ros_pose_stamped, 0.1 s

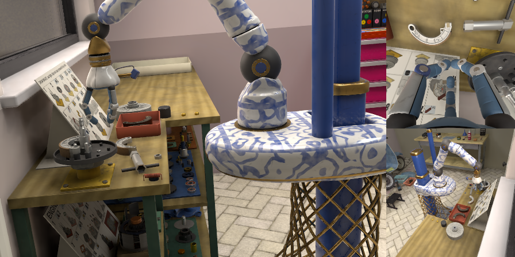R 494 -24 921, -1 0 -100, 36 93 -1, 20, tips 0 -8 147, 7 5 147, -32 18 146. Camera 325 1209 1225, -5 -96 -28, -99 8 -7
pose: {position: {x: 0.4945, y: -0.0240, z: 0.9214}, orientation: {x: -0.181, y: -0.984, z: 0.002, w: 0.005}}
gripper: {position: 0.0199}
thumb: {thumb_x: 0.0000, thumb_y: -0.0081, thumb_z: 0.1468}
index: {index_x: 0.0072, index_y: 0.0048, index_z: 0.1473}
middle: {middle_x: -0.0321, middle_y: 0.0184, middle_z: 0.1463}

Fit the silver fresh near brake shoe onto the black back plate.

pose: {position: {x: 0.4732, y: -0.0624, z: 0.8820}, orientation: {x: -0.175, y: -0.985, z: 0.004, w: 0.003}}
gripper: {position: 0.0188}
thumb: {thumb_x: 0.0000, thumb_y: -0.0075, thumb_z: 0.1468}
index: {index_x: 0.0071, index_y: 0.0039, index_z: 0.1470}
middle: {middle_x: -0.0317, middle_y: 0.0184, middle_z: 0.1465}
